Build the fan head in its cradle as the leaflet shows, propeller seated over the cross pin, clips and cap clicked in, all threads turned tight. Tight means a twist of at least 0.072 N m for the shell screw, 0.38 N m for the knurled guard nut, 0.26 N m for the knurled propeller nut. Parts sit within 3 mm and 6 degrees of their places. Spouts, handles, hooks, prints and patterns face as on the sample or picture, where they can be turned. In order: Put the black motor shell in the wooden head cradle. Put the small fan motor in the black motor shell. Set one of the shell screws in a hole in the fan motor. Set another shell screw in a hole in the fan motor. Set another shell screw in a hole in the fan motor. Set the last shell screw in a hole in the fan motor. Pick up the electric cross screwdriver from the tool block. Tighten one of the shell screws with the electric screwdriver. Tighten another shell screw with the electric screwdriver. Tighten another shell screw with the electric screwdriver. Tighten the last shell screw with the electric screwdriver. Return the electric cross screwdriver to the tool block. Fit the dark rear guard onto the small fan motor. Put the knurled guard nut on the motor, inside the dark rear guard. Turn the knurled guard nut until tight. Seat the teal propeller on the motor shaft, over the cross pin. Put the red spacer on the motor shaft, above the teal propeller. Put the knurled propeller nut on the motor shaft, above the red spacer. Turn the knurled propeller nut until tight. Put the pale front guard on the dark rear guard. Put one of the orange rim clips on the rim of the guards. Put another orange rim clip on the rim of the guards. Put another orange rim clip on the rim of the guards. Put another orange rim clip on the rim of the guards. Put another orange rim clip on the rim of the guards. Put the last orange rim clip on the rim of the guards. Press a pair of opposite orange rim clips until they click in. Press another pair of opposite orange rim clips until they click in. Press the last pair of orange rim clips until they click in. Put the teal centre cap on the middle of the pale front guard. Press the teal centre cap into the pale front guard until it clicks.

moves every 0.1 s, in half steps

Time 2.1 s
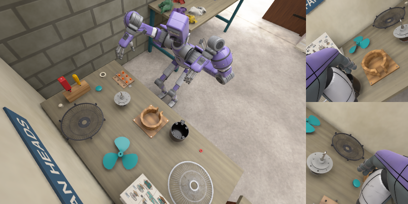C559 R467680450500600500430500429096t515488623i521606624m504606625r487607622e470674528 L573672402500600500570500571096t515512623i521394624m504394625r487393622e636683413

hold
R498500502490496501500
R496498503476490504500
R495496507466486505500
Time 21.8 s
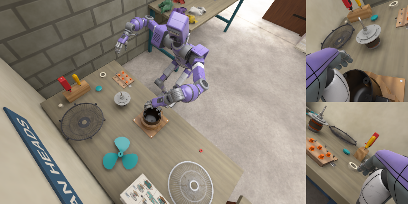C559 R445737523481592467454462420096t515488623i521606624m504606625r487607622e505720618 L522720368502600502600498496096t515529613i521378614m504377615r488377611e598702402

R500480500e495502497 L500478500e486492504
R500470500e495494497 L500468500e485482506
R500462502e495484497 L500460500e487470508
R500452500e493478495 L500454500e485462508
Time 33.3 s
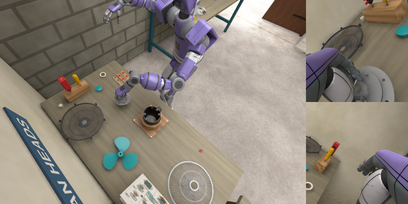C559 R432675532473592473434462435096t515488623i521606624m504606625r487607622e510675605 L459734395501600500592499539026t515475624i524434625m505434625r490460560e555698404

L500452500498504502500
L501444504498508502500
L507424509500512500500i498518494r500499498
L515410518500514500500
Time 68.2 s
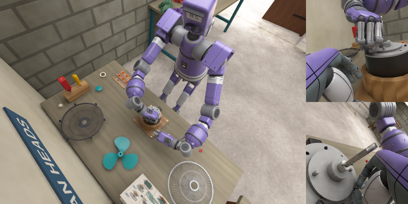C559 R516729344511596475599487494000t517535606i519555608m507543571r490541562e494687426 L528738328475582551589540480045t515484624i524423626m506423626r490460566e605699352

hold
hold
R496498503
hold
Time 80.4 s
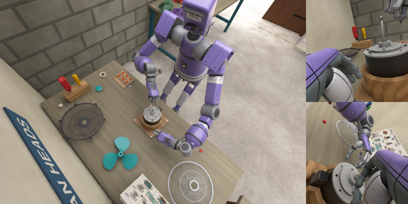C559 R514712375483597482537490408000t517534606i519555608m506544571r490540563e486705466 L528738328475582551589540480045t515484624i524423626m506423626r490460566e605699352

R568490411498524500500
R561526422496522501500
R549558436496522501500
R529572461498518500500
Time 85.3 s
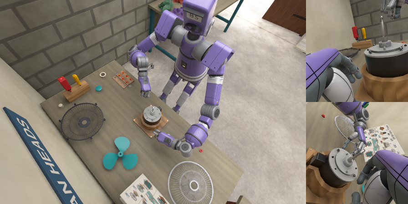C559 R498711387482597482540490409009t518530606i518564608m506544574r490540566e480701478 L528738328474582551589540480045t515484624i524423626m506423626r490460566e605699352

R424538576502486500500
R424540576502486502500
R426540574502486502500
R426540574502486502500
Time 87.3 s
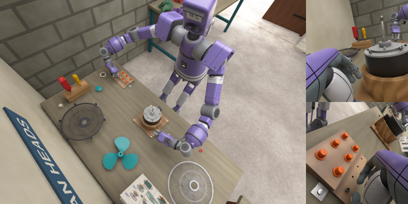C559 R433754457488597481577497436009t518530606i518564608m506544574r490540566e478686513 L528738328475582551589540480045t515484624i524423626m506423626r490460566e605699352

hold
hold
R500512500
R502526502t500501500i500497500
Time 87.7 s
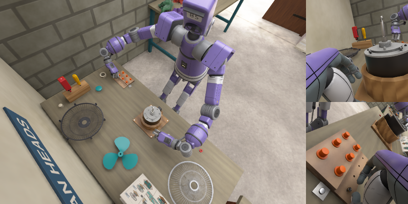C559 R433755457488597481577497436009t518530606i518564608m506544574r490540566e478686512 L528738328475582551589540480045t515484624i524423626m506423626r490460566e605699352

R504530501t500503500i501494500
R503524504t500503500
R502514502t500503500i501494499
Rt500503500i500494500
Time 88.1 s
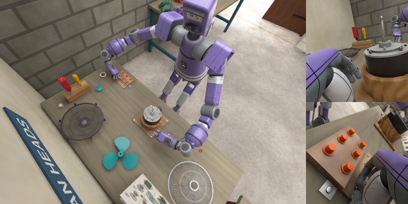C559 R434759458488597481577497436003t518533607i519558608m506544574r490540566e479689511 L528738328475582551589540480045t515484624i524423626m506423626r490460566e605699352

Rt500503500i500495500
Rt500500499i499500500
Ri500499499m500500499r500500499
Rm500500498r500500498
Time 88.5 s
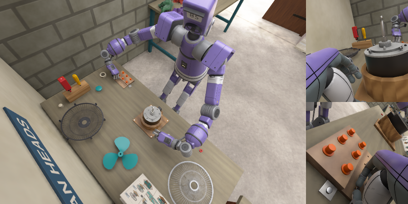C559 R434759458488597481577497436001t517534606i519556608m506544573r490540565e479689511 L528738328475582551589540480045t515484624i524423626m506423626r490460566e605699352

Rm500500497r500500497
hold
hold
Rm500500499
hold
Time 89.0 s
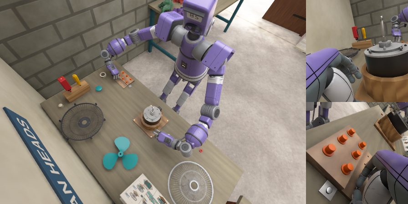C559 R434759458488597481577497436001t518534606i519556608m506544571r490540563e479689511 L528738328475582551589540480045t515484624i524423626m506423626r490460566e605699352

hold
R500486500t500501500
R500472500
R500474500
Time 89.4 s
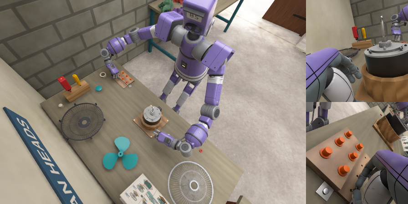C559 R434756458487597481577498436000t518534606i519555608m506544570r490540563e479687512 L528738328475582551589540480045t515484624i524423626m506423626r490460566e605699352

Ri500498500
hold
Rt500501499
R503498495500498500500t500502499i500498499
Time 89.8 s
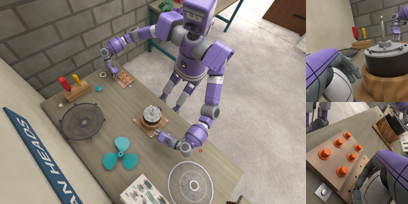C559 R434755458488597481577497436000t518534606i519555608m506544570r490540563e479687513 L528738328475582551589540480045t515484624i524423626m506423626r490460566e605699352

R520488475500494500500
R543478451500488498500
R562474430498484498500
R571474421498482498500e497504492
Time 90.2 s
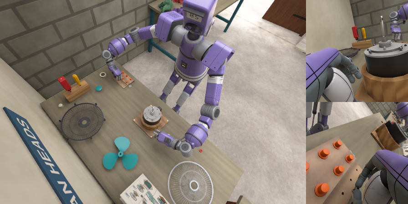C559 R443751447490597479582497443000t517535606i519555608m506544570r490540563e479687513 L528738328475582551589540480045t515484624i524423626m506423626r490460566e605699352

R574472414497480496500
R572472416499480496500
R574474416499480496500
R574472416498482498500
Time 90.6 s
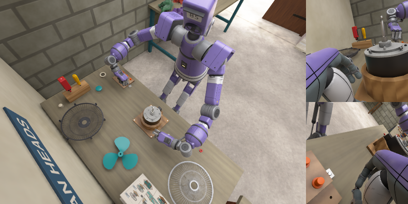C559 R459746430495597478589495455000t517535606i519555608m506544570r490540563e478690508 L528738328475582551589540480045t515484624i524423626m506423626r490460566e605699352

R574470416498482498500
R575472418499480496500
R575472418499480496500
R576470416499480496500
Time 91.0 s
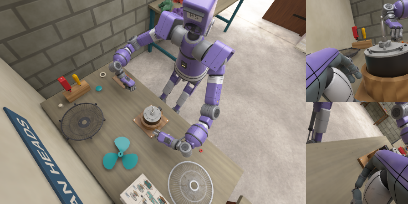C559 R474740413499597477594493468000t517535606i519555608m506544570r490540563e478695497 L528738328475582551589540480045t515484624i524423626m506423626r490460566e605699352

R577468418497480496500
R575468420498482498500
R577468420500482498500
R579466419499480496500
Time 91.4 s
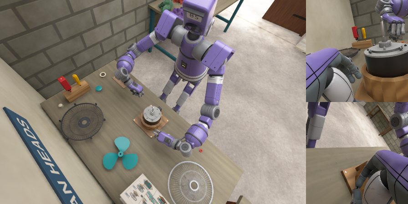C559 R490733396504597477598492481000t517535606i519555608m506544570r490540563e478698480 L528738328475582551589540480045t515484624i524423626m506423626r490460566e605699352

R578468424499480496500
R577468422500482498500
R579470421500482498500
R578472424500482498500
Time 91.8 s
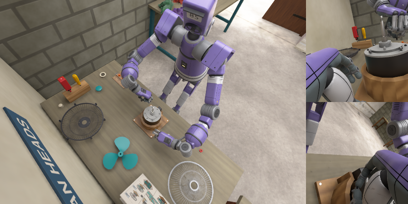C559 R507727380509597478599490495000t517535606i519555608m506544570r490540563e481699461 L528738328475582551589540480045t515484624i524423626m506423626r490460566e605699352

R569482433500482498500
R553494448500486498500
R532498469
R512500488
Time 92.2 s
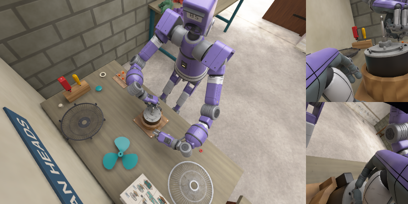C559 R516725371511597479599489503000t517535606i519555608m506544570r490540563e486697447 L528738328475582551589540480045t515484624i524423626m506423626r490460566e605699352

hold
hold
R498506500500500500500t500501500i500497498
R496512499502500500500
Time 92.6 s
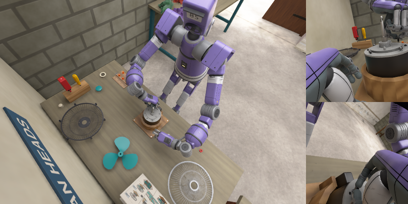C559 R516726371512597479599489502000t517535606i519555608m506544570r490540563e486697447 L528738328475582551589540480045t515484624i524423626m506423626r490460566e605699352

R496514499
R498510500
R500506500
hold
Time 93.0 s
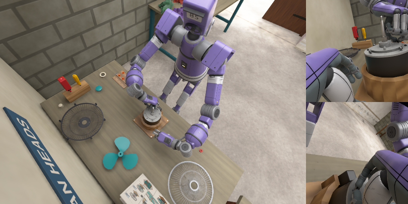C559 R515728371512597480599488502000t517534606i519555608m506544570r490540563e486698447 L528738328475582551589540480045t515484624i524423626m506423626r490460566e605699352

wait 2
R500502500
R502504500
R502506500
hold
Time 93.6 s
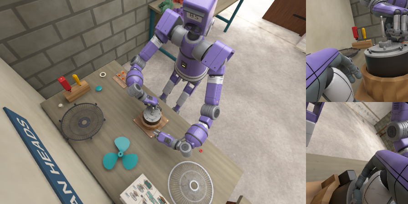C559 R516728371512597480599489502000t517534606i519555608m506544570r490540563e486698447 L528738328475582551589540480045t515484624i524423626m506423626r490460566e605699352

hold
hold
L509470493497498505500
R500502500i500499500 L520438485493496509500
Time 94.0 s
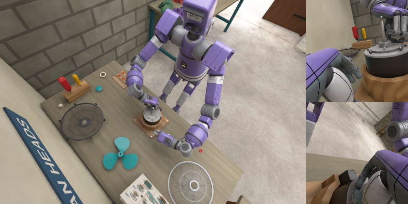C559 R516729371512597480599488502000t517534606i519555608m506544570r490540563e486698447 L528737328474582550589541480045t515484624i524423626m506423626r490460566e606699352

Rt500501500 L531414475488492512500
Rt500499500i500501500 L532406473488492514500
Rt500498500 L532402473488492514500
Rt500498500i500502499 L534398473486492514500
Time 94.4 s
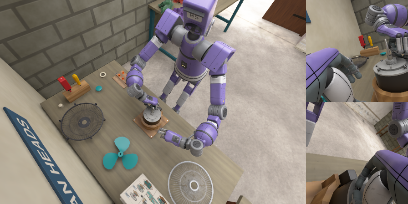C559 R516729371512597480599488502001t517533606i519556608m506544570r490540563e486698447 L534718322464584541586547481045t515484624i524423626m506423626r490460566e617696351

Rt500497500i500503499 L536400472486492512500
R500496502t500494501i499507499m500500501r500500501 L534402473486492512500
R498478500t500495500i499507500m500500502r500500502 L534400471486492512500
R498454500t500498500m500500502 L532402473486492512500
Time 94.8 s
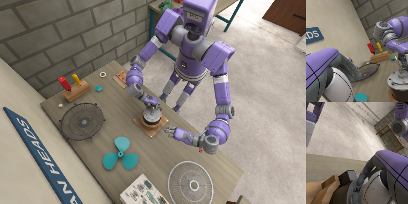C559 R516727371512597480599489502010t517528607i518562607m506544571r490540564e486698447 L541697316454584529583552480045t515484624i524423626m506423626r490460566e625691349

R500430500t500502500m500500502r500500502 L532402473486492512500
R502414500m500500502 L532404473486492512500
R500406500t500502500e479460479 L530420473485492510500
R500408500 L525444478489494508500
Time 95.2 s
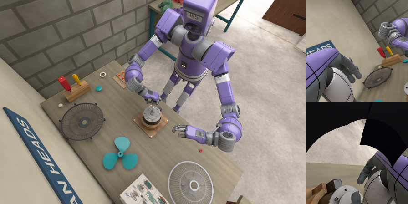C559 R516711371512597480599489502009t517530607i518564607m506543574r490540566e483692444 L547678310446582518580557479045t515484624i524423626m506423626r490460566e630685346

R500406500 L514470488
R502414500
R500430500 L500500500
R500452500
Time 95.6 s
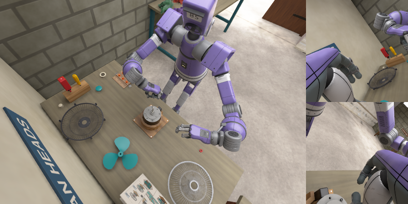C559 R516694371512597480599489502009t517530607i518564607m506543574r490540566e480684439 L549675308444582515579558479045t515484624i524423626m506423626r490460566e630684346

R500476500
hold
hold
hold
B500499501
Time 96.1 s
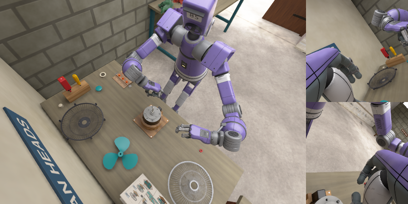C559 R516691371512597480599489502009t517530607i518564607m506543574r490540566e480683438 L549675308444582515579558479045t515484624i524423626m506423626r490460566e630684346

B501496503
B501491506
L498500500 B502486509
B503481512
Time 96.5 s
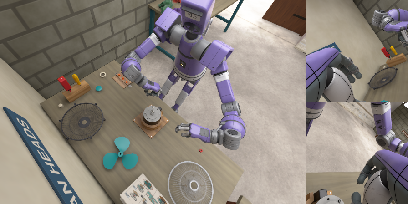C559 R514691372512597480599489504009t517530607i518564607m506543574r490540566e477683439 L549675310444582514579558480045t515484624i524423626m506423626r490460566e629684348

B504476514
B504472517
B504469519
B505467522
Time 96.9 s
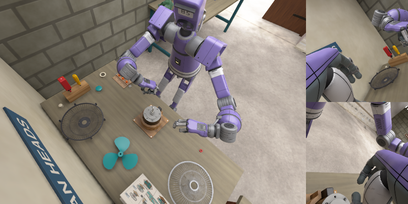C559 R509691376513597481599489509009t517530607i518564607m506543574r490540566e469683440 L546675316443582511580558484045t515484624i524423626m506423626r490460566e625684357

B506464524
B507462525
B506461524
B506460525
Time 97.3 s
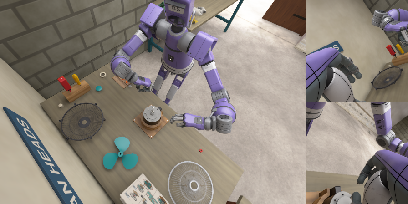C559 R502691379514597482598489515009t517530607i518564607m506543574r490540566e457683442 L543675322443582508581558489045t515484624i524423626m506423626r490460566e619684370

B506461525
B507461526
B506463524
R500500498 B506464523
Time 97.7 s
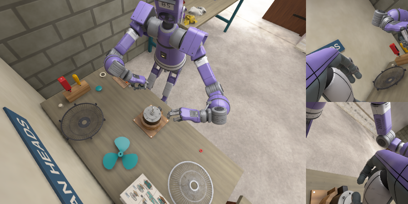C559 R493691384516597483597489523009t517530607i518564607m506543574r490540566e445683442 L539675329442582503582558496045t515484624i524423626m506423626r490460566e612684382

B505467521
B505471518
B504474516
B503479514
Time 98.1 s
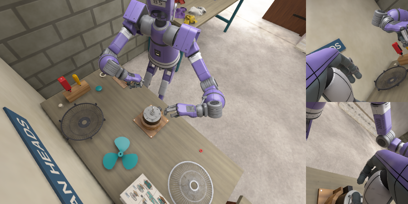C559 R488691386516597483595489527009t517530607i518564607m506543574r490540566e436682442 L536675334442582500582558500045t515484624i524423626m506423626r490460566e605684391

B502483511
B502487508
B501492505
hold
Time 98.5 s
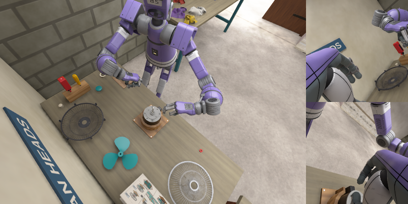C559 R484691387517597484595488530009t517530607i518564607m506543574r490540566e431682442 L534675337443582499582557502045t515484624i524423626m506423626r490460566e602684395

hold
hold
Rt500499502i499502504m500500502
Rt501491510i498512513m499501514r500499508
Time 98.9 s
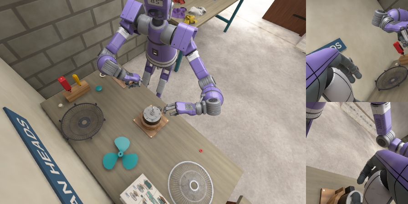C559 R485691387517597484595489530009t517530607i518565608m506543574r490540566e432683442 L534675336442582499582558502045t515484624i524423626m506423626r490460566e602683395

Rt500476517i500527517m498517537r499502529
Rt498464514i500535511m497548547r498531552
Rt498468506i502526503m499558534r498558546
Rt498481500i504511500m500540515r499558525
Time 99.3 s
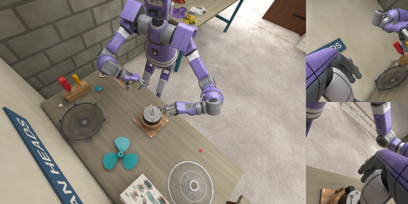C559 R485691387517597484595489530091t516492624i517602625m504593625r488580622e432683442 L534675336442582499582558502045t515484624i524423626m506423626r490460566e602683395

Rt499492498i503505499m501519500r500533505
Ri503502500m500509500r500515498
Rr499509498
Ri501501500
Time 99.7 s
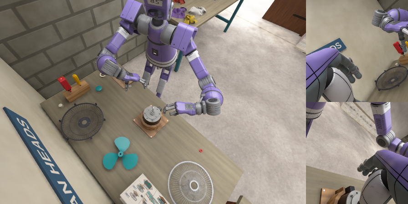C559 R485691387517597484595489530096t515488623i521606624m504606626r488605621e432683442 L534675336442582499582558502045t515484624i524423626m506423626r490460566e602683395

Rm500501500r500503500
hold
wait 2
R476496502503514493500t500510502i500497501m500496500r500496500
R452492501508528489500t500516502i500491501m500490500r500491500
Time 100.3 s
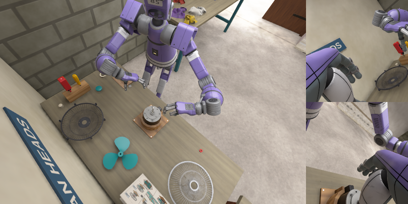C559 R484690387518597484595487527096t515489623i521605624m504606626r488606622e431683443 L534675336442582499582558502045t515484624i524423626m506423626r490460566e602683395

R434492504510534486500t500515501i500489501m500489500r500489500
R432494504510536484500t500505500i500488500m500489500r500489500
R436498504512534484500t500503500i500496500m500496500r500496500
R436498502511534482500i500496500m500495500r500496500
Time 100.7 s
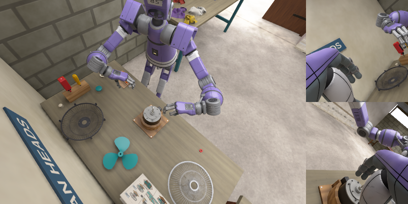C559 R469689388526596487597474498075t515503624i521592625m504593626r488593622e424686452 L534675336442582499582558502045t515484624i524423626m506423626r490460566e602684395

R434498502511532482500t500505500i500499500m500500499r500497500
R432498504513532482500
R434498504514532484500t499500500m500499500
R432498504513534482500t500498500i500499500m500497500
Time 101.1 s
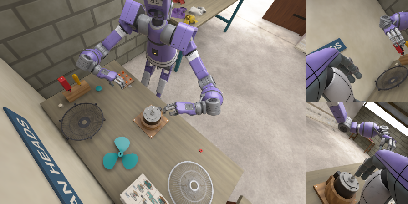C559 R456688389535593488589463474070t515506624i521591625m504591625r488590622e419687460 L534675336442582499582558502045t515484624i524423626m506423626r490460566e602684395

R432498502513532482500
R430500504515532482500
R432498504513530480500
R430500504513530480500
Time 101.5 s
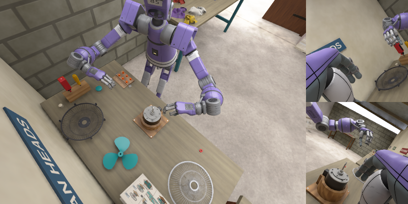C559 R442688390545588488575455451070t515505624i521590625m504589625r488590622e415688467 L534675336442582499582558502045t515484624i524423626m506423626r490460566e602684395

R430500504515530480500
R428500507515532480500
R428500509515532480500
R429500511515530480500
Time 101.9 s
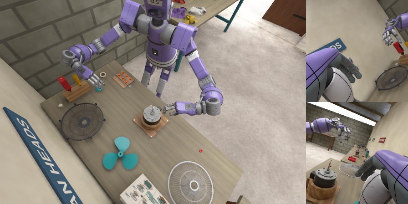C559 R427687391555582486555452432070t515505624i521590625m504589625r488590622e413688473 L534675336442582499582558502045t515484624i524423626m506423626r490460566e602684395

R429500511515528480500
R427502511515530480500
R427502513515530480500
R425502515515530480500
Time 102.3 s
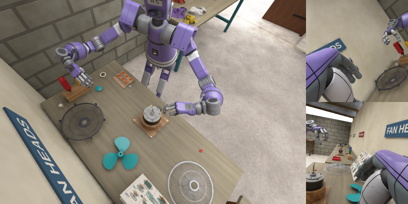C559 R413687393564575482532454417070t515505624i521590625m504589625r488590622e410687478 L534675336442582499582558502045t515484624i524423626m506423626r490460566e602684395

R426502517515530480500
R426502519515530480500
R426504521515530480500
R425504523515530480500e485482524
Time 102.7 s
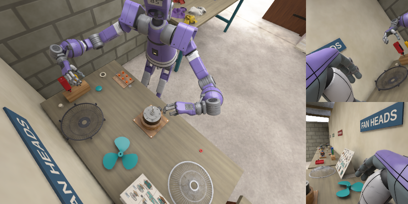C559 R398688397570567476507460409070t515505624i521590625m504589625r488590622e408685482 L534675336442582499582558502045t515484624i524423626m506423626r490460566e602684395

R423504526515530478500
R423504528515530480500
R426506529513530480500
R424506532513532482500
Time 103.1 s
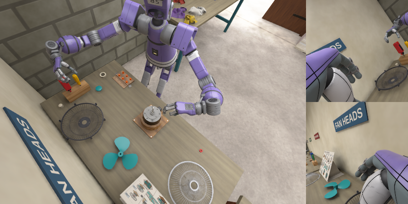C559 R382688403574559467481470406070t515505624i521590625m504589625r488590622e406681486 L534675336442582499582558502045t515484624i524423626m506423626r490460566e602683395

R424508536513532482500
R423510538515532482500
R423518538513532482500
R422526536514534484500
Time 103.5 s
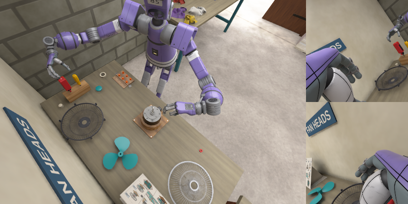C559 R368690409573554457460482410070t515505624i521590625m504589625r488590622e404678490 L534675336442582499582558502045t515484624i524423626m506423626r490460566e602683395

R426538535512534486500
R432550532512534486500
R447570526510536486500
R460582518510536488500
